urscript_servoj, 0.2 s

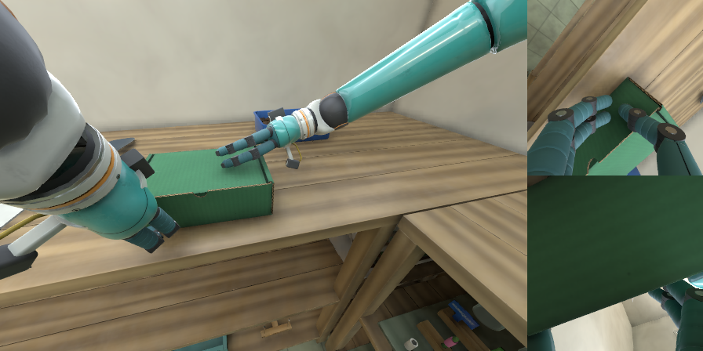R joints 78 55 -103 77 21 45 -20, 525 -86 82, 13 95 -29, -92 23 32, 84, tips 0 -51 145, 12 50 147, -12 50 147. L joints 91 39 -99 123 43 -80 -32, 417 56 53, 53 0 -85, 72 54 45, 8, tips 0 13 146, 12 -12 147, -12 -13 146. Torso joints 479. Base. Head -21 34. Camera 191 -32 251, 77 -30 -56, -36 -93 0
servoj([1.3694, 0.9653, -1.7967, 1.3360, 0.3707, 0.7803, -0.3412]) # right
rq_move(85) # right
set_thumb([0.000, -0.051, 0.145]) # right
set_index([0.012, 0.050, 0.147]) # right
set_middle([-0.012, 0.050, 0.147]) # right
servoj([1.5966, 0.6816, -1.7203, 2.1521, 0.7426, -1.3933, -0.5658]) # left
rq_move(238) # left
set_thumb([0.000, 0.013, 0.146]) # left
set_index([0.012, -0.012, 0.147]) # left
set_middle([-0.012, -0.013, 0.146]) # left
set_torso([0.479])
set_base([0.000, 0.000, 0.0000])
set_head([-0.3702, 0.5970])

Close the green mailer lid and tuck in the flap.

servoj([1.3097, 1.0472, -1.7198, 1.5066, 0.4567, 0.5875, -0.4252]) # right
set_middle([-0.012, 0.051, 0.147]) # right
servoj([1.6020, 0.7172, -1.7203, 2.1240, 0.7481, -1.3498, -0.6112]) # left
rq_move(236) # left
set_torso([0.478])
